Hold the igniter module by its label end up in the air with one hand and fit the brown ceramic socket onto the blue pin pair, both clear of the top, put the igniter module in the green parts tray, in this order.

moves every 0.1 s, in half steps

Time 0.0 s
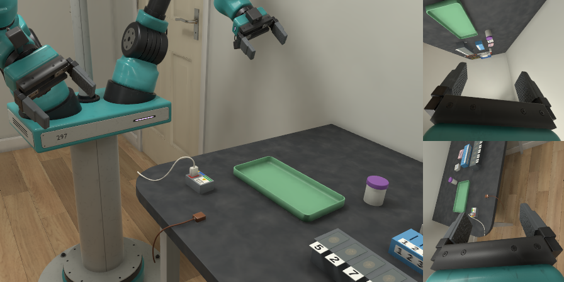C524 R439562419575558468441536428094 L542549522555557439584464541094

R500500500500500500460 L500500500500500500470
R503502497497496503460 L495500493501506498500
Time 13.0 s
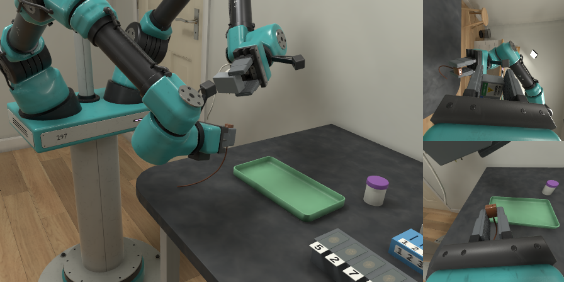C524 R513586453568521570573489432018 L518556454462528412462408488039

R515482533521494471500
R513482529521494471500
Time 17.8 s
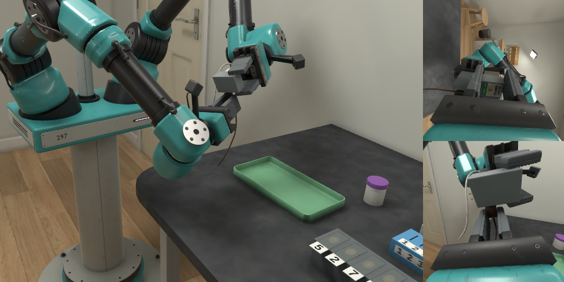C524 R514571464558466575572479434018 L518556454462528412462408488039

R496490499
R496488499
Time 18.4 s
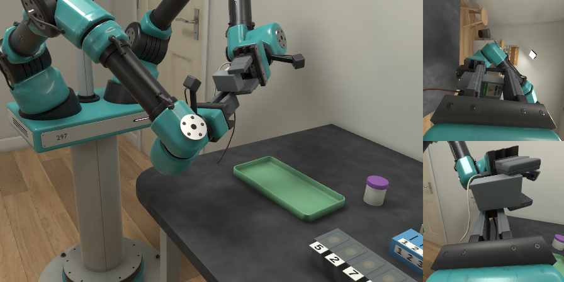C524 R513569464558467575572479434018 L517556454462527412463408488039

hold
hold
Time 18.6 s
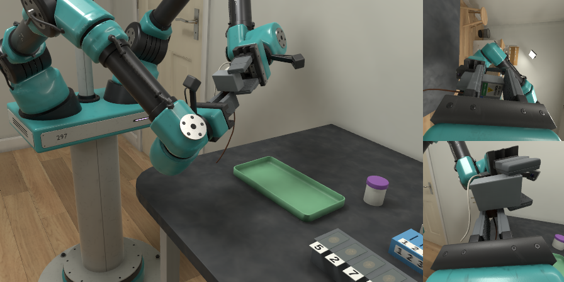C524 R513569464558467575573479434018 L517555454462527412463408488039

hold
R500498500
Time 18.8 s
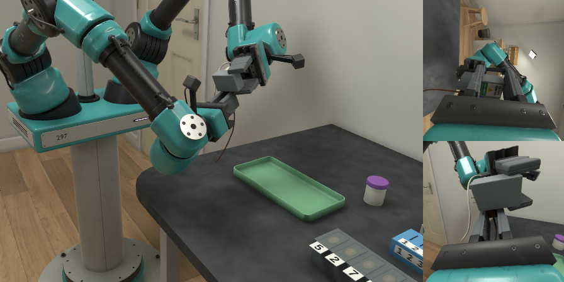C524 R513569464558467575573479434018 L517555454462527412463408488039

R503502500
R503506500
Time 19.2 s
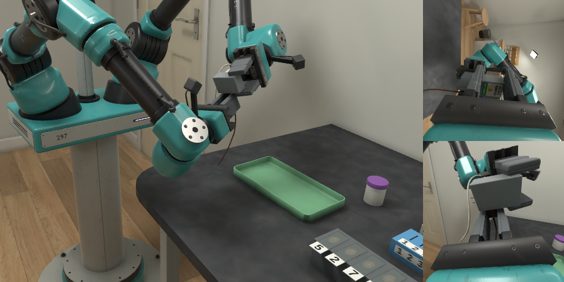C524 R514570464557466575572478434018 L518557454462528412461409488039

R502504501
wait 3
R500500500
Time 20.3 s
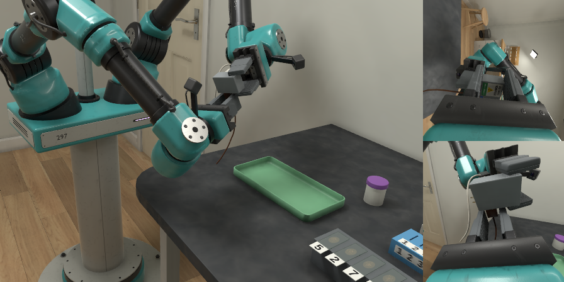C524 R513570464557466575572478434025 L518556454462528412462408488039

R465514458
R443512440496504505500
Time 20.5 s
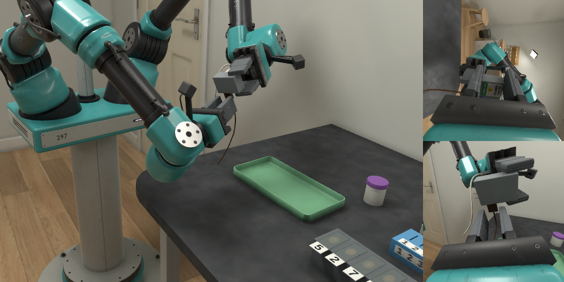C524 R510571460558466574572479434025 L518556454462528412462408488039

R429506432492506509536 L501500498
R421494433485510516500 L505498497504496493500
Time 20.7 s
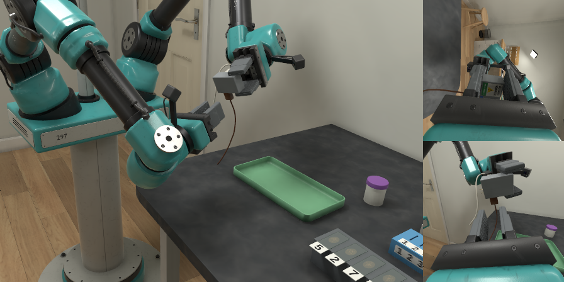C524 R502572452560470574571479433029 L518556454462528412462408488039

R421486438478514523500 L512500492509490486500
R420478443477516525500 L516500487512486479500
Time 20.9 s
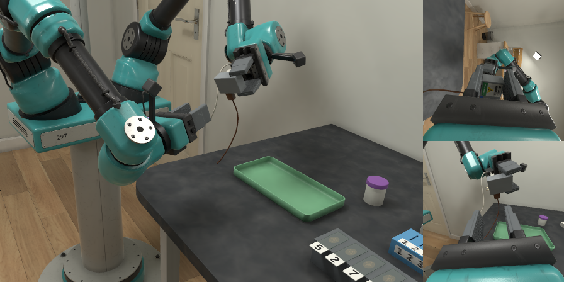C524 R493571445566481573570480431047 L519556453467532411457411484039

R423480445477516525500 L521504484516484474500
R431482451479514522500 L521506484520484472500
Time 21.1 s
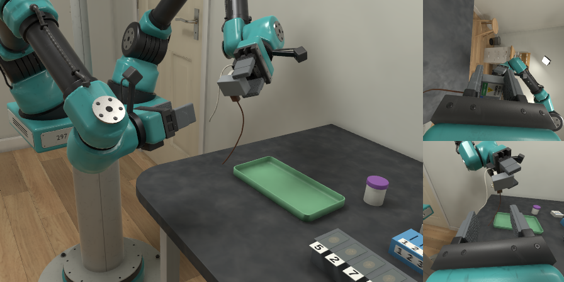C524 R485568439572494569567480429061 L521557451475540412450416476039

R449488461486510517500 L523510485522484474500
R472494477492506509500 L521512484523484475500
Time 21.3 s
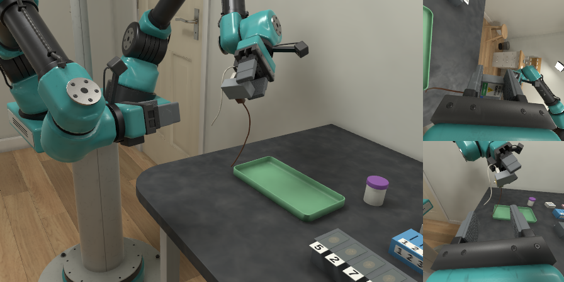C524 R479567435575503566566480427061 L524558450484549414444424467039

L520518485526484477500
R500500500499500502500 L519522487529486477500
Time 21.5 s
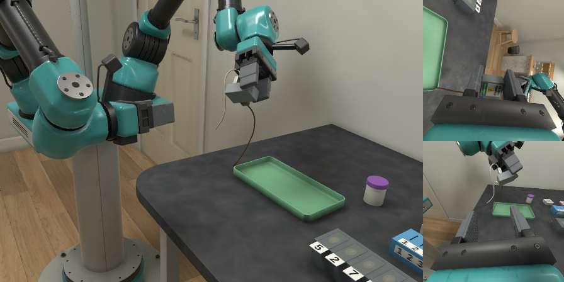C524 R478567434575504566565480427061 L526560448494558419440432457039

L519528490529488480500
L517532488531488481500
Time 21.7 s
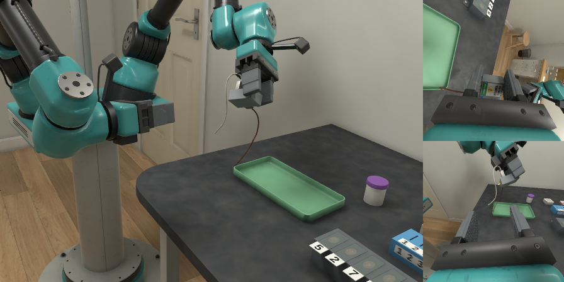C524 R478567434575505566565480427061 L528563447502567425438443447039

L518536491532488483500
L514540493534490487500
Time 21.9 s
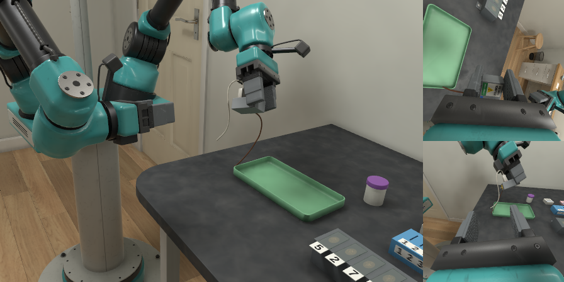C524 R478567434575505566565480427061 L530567446510574434437453438039

L514544493534492489500
L511550496536492491500
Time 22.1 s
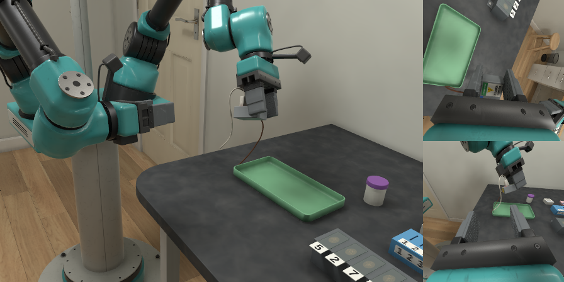C524 R478567434575505566565480427061 L531572445515582444437464431039

L514554499536492494500
L511556499537492496500
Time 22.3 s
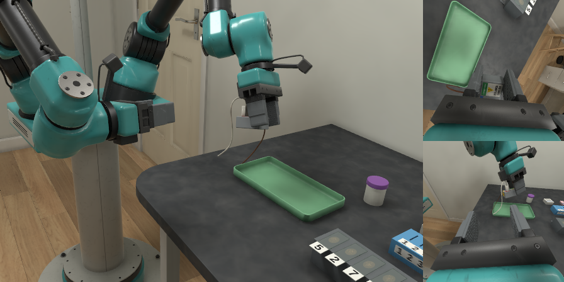C524 R478567434575505566565480427061 L533578445518588457439476425039

L511558499537492499500
L512564502537494502500
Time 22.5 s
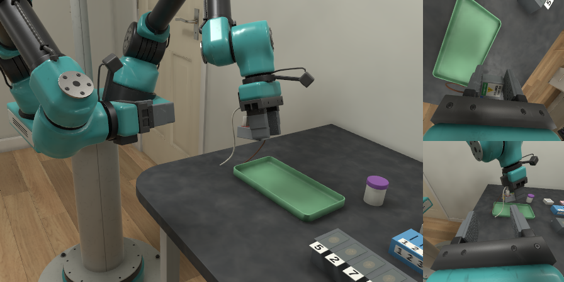C524 R478567434575505566565480427061 L534584445520593470441487420039

L515566504534494502500
L529558503522496502500
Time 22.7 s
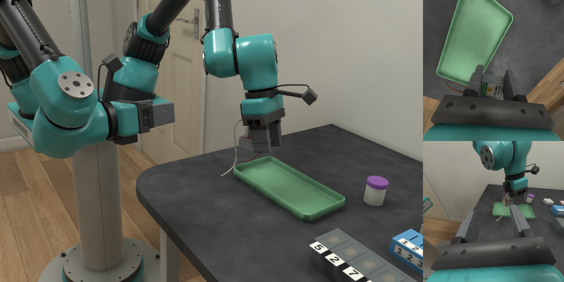C524 R478567434575505566565480427061 L536591445519597483443497418039

L543550501
L557548500
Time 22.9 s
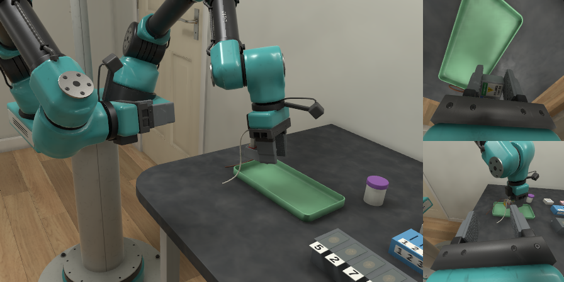C524 R478567434575505566565480427061 L540597446519597486444499417039

L562552499
L560556500
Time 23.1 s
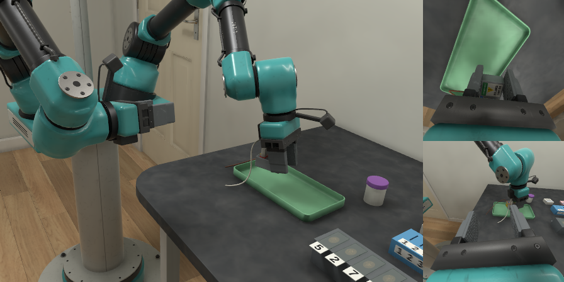C524 R478567434575505566565480427061 L547603446518597486443499418039

L551560501
L534554499
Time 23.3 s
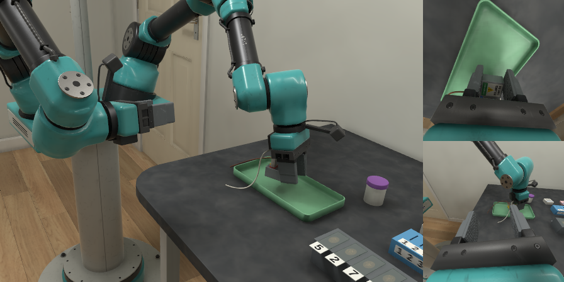C524 R478567434575505566565480427061 L553609446518597486443499418039

L516542500
L507528501
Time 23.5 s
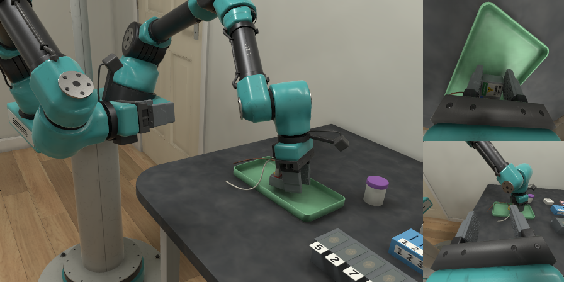C524 R478567434575505566565480427061 L555614446519597486443499418039

L503518500
hold
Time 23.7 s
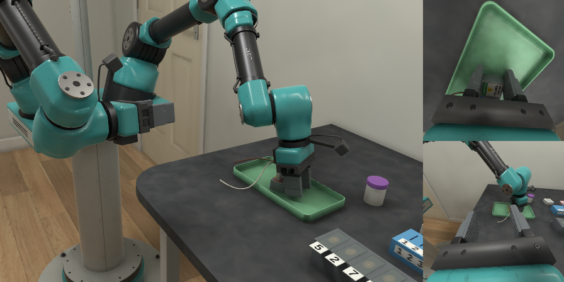C524 R478567434575505566565480427061 L556616446519597486443499418039

L499502502
hold
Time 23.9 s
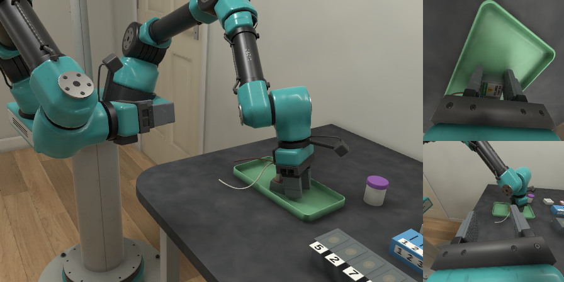C524 R478567434575505566565480427061 L555616446519597486443499418039

hold
hold
L500502500500500500514
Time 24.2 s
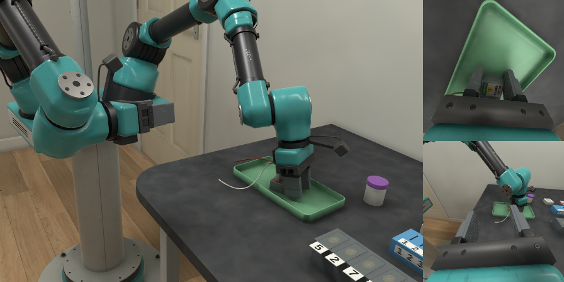C524 R478567434575505566565480427061 L555616446519597486443499418039

hold
hold
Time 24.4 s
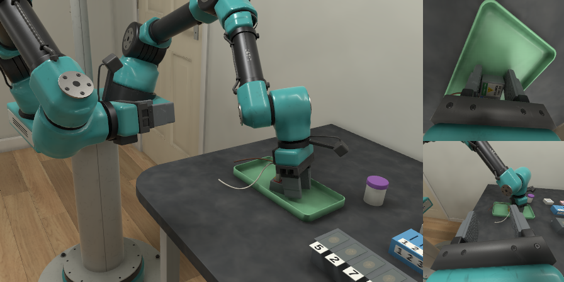C524 R478567434575505566565480427061 L555616446519597486443499418048

hold
L500496500
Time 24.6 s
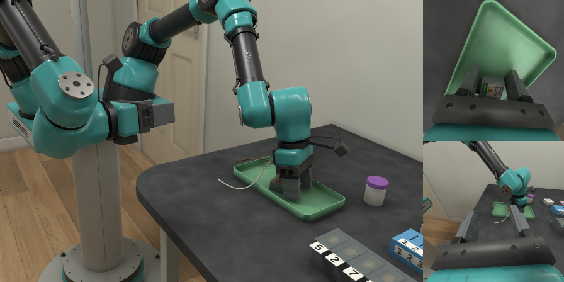C524 R478567434575505566565480427061 L555617446519597486443499418053

L498478499
L497454500
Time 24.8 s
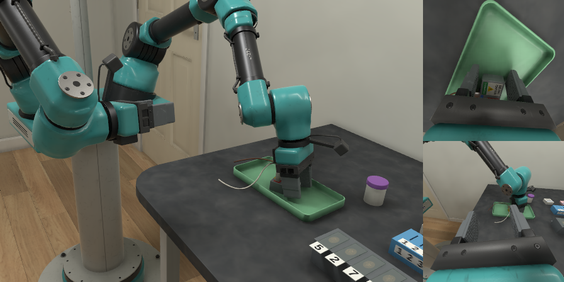C524 R478567434575505566565480427061 L555615446519597486443499418053

L496428502
L495408506
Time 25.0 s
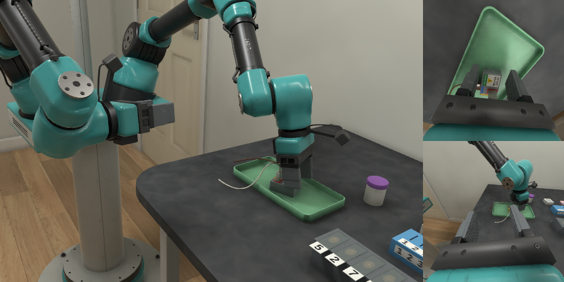C524 R478567434575505566565480427061 L555607446519597486443499418053

L491398508
L489402507
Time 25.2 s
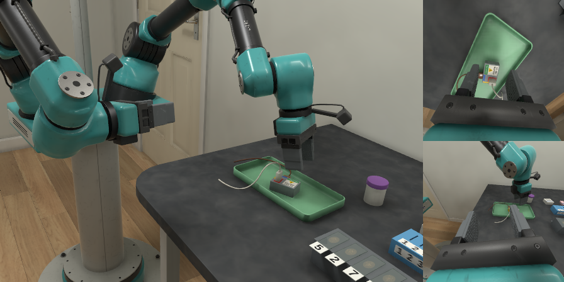C524 R478567434575505566565480427061 L554596447519597486443499418053

L491416505
L495436503
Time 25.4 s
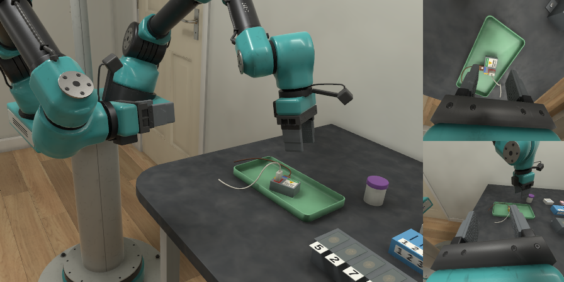C524 R478567434575505566565480427061 L553587448519597486443499418053

L496464502
hold
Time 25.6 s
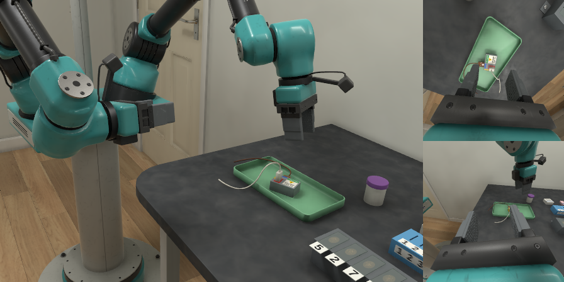C524 R478567434575505566565480427061 L552582448519597486444499417053

L502500501
hold
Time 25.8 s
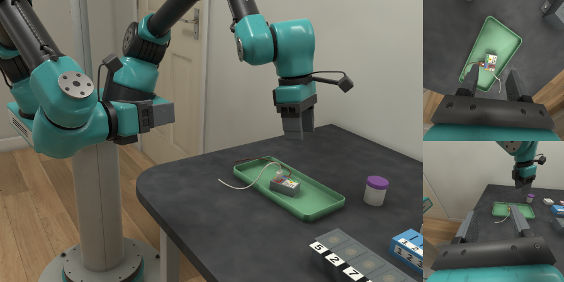C524 R478567434575505566565480427061 L552582448519597486444499417053

hold
hold
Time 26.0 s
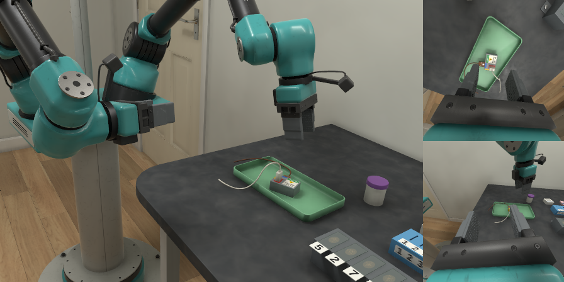C524 R478567434575505566565480427061 L552582448519597486444499417053

hold
hold
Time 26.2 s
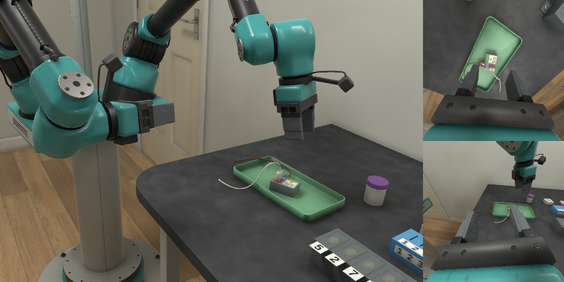C524 R478567434575505566565480427061 L552582448519597486444499417053

hold
hold
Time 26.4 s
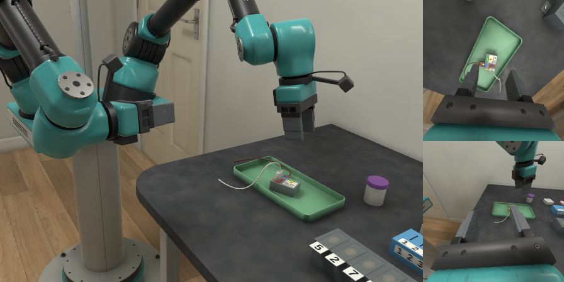C524 R478567434575505566565480427061 L552582448519597486444499417053

hold
hold
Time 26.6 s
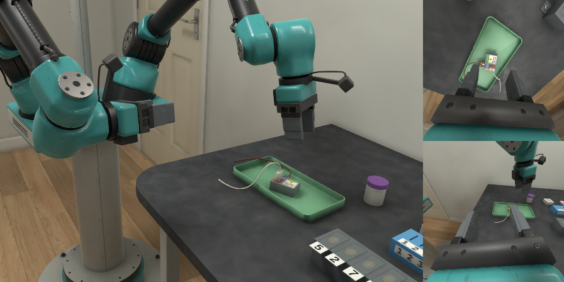C524 R478567434575505566565480427061 L552582448519597486444499417053

done
